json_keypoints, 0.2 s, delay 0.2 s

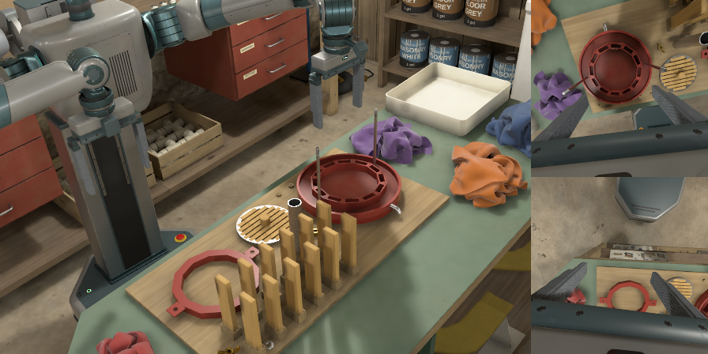R 491 -179 253, 0 0 -100, 0 100 0, 128. L 666 340 257, 0 0 -100, 0 -100 0, 128. Base. Camera 1544 -559 967, -65 49 -58, 64 76 -9
{"right": {"points": [490.7, -179.1, 373.2, 490.5, -253.1, 253.3, 490.5, -105.1, 253.2]}, "left": {"points": [666.3, 340.0, 377.0, 666.2, 265.9, 257.0, 666.1, 413.9, 256.9]}, "base": [0.0, 0.0, 0.000]}

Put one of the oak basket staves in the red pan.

{"right": {"points": [490.1, -182.1, 373.3, 489.9, -255.9, 253.2, 489.9, -107.9, 253.4]}, "left": {"points": [665.7, 337.0, 378.3, 665.6, 263.2, 258.1, 665.6, 411.2, 258.4]}, "base": [4.1, 7.8, 0.015]}
